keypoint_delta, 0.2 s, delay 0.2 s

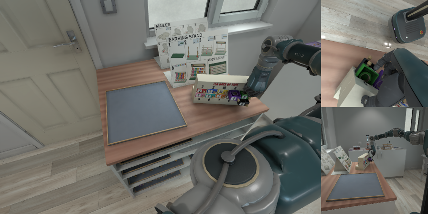R 435 453 535, 4 81 59, -6 59 -81, 40, tips 15 9 124, 15 84 125, 6 44 75, -10 40 66, -21 39 60. Base. Head -50 48. Camera 1421, 0 74 67, 100 0 0

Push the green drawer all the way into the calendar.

R498534482503472518504477538t500501500i500500500m500500500r499500500l500500500 B500500500
